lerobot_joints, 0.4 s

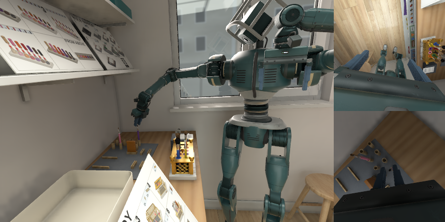R joints 101 98 -123 93 -122 72 -76, 287 -672 166, -6 -46 -88, -99 13 0, 20. L joints 110 34 -85 105 -69 101 -106, 401 112 432, 0 0 -100, 0 -100 0, 110. Torso joints 486. Base. Camera 1093 108 517, -81 -54 -24, -54 84 -6
{"right_j1.pos": 101.2, "right_j2.pos": 98.3, "right_j3.pos": -123.3, "right_j4.pos": 93.5, "right_j5.pos": -122.4, "right_j6.pos": 72.2, "right_j7.pos": -76.4, "right_grip.pos": 18, "left_j1.pos": 110.3, "left_j2.pos": 34.3, "left_j3.pos": -85.0, "left_j4.pos": 104.9, "left_j5.pos": -69.2, "left_j6.pos": 101.1, "left_j7.pos": -106.5, "left_grip.pos": 100, "t1.pos": 485.6, "forward.pos": 0.0, "left.pos": 0.0, "turn_left.pos": 0.0}

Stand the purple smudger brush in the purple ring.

{"right_j1.pos": 96.8, "right_j2.pos": 94.3, "right_j3.pos": -127.8, "right_j4.pos": 90.3, "right_j5.pos": -121.8, "right_j6.pos": 64.5, "right_j7.pos": -71.4, "right_grip.pos": 18, "left_j1.pos": 110.3, "left_j2.pos": 34.3, "left_j3.pos": -85.0, "left_j4.pos": 105.0, "left_j5.pos": -69.2, "left_j6.pos": 101.1, "left_j7.pos": -106.5, "left_grip.pos": 100, "t1.pos": 485.6, "forward.pos": 0.1, "left.pos": -0.2, "turn_left.pos": 0.0}
